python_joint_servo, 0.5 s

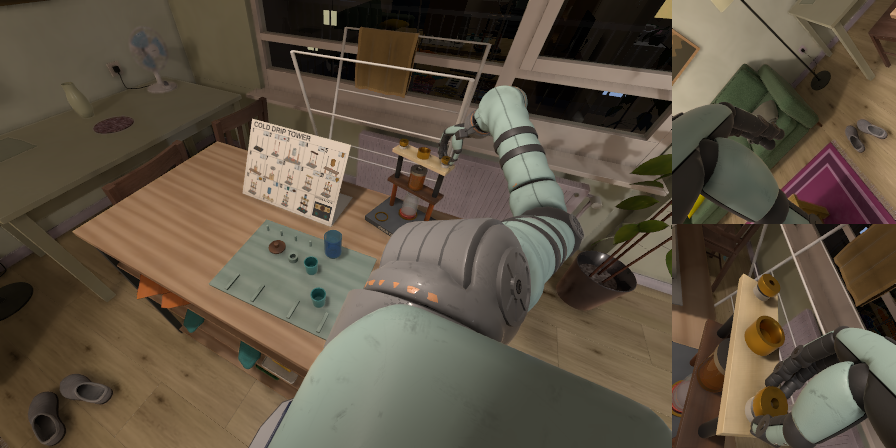R joints -38 53 72 78 90 -90 16, 55 -794 285, 0 1 -100, 66 -75 -1, 23, tips 13 19 105, 20 54 106, 5 56 106. L joints 81 86 -47 106 118 -103 73, 460 317 527, 0 0 -100, -100 0 0, 81, tips 13 10 103, 18 -89 104, 3 -90 105. Torso joints 425. Base. Head -63 46. Camera 29 -73 699, 31 -62 -72, -89 -46 0
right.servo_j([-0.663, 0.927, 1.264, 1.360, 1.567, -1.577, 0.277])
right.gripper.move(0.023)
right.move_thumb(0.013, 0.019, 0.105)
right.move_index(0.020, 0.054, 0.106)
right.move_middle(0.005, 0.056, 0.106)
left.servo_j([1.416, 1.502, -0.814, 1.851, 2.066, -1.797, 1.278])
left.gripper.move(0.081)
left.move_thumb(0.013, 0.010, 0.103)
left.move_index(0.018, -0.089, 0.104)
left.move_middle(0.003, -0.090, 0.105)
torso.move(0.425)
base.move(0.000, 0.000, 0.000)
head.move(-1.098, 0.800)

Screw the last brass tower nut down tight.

right.servo_j([-0.612, 0.990, 1.065, 1.523, 1.167, -1.974, 1.671])
right.gripper.move(0.006)
right.move_thumb(0.015, 0.034, 0.101)
right.move_index(0.019, 0.047, 0.103)
right.move_middle(0.005, 0.049, 0.102)
left.servo_j([1.415, 1.502, -0.814, 1.850, 2.065, -1.796, 1.277])
head.move(-1.096, 0.799)
